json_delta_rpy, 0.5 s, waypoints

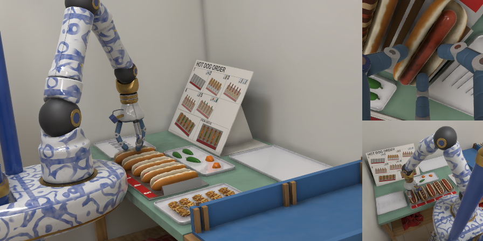R 355 259 56, 0 -1 -100, -1 100 -1, 41, tips 0 -28 146, 25 14 146, -24 14 146. Base. Camera -301 -1544 609, 41 88 -24, 89 -44 -9

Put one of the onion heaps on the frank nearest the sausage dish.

{"arm": {"position": {"x": 0.1, "y": -18.0, "z": 23.0}, "rotation": {"roll": 0.0, "pitch": -0.1, "yaw": -3.3}, "grip": 0.32, "thumb": {"thumb_x": 0.0, "thumb_y": -2.0, "thumb_z": 0.0}, "index": {"index_x": 1.3, "index_y": 1.4, "index_z": -0.4}, "middle": {"middle_x": -1.7, "middle_y": 1.0, "middle_z": 0.5}}, "base": {"forward": 0.0, "left": 0.1, "turn_left": 0.0}}
